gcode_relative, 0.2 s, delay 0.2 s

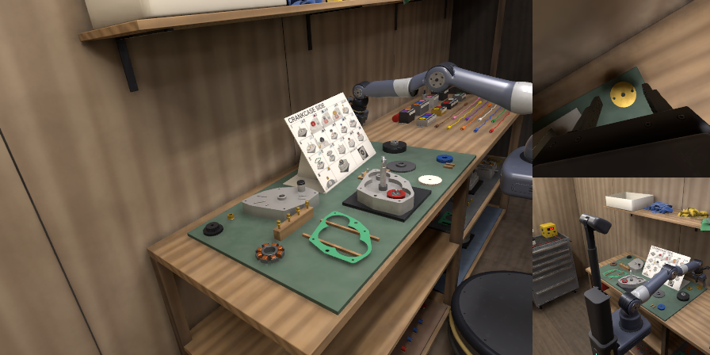R 815 -68 56, 30 -7 -95, -23 -97 0, 74. Base. Camera 8 1362 581, 65 -65 -40, -74 -66 -13

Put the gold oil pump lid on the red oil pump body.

G91 G1 X0.1 Y0.2 Z-11.9
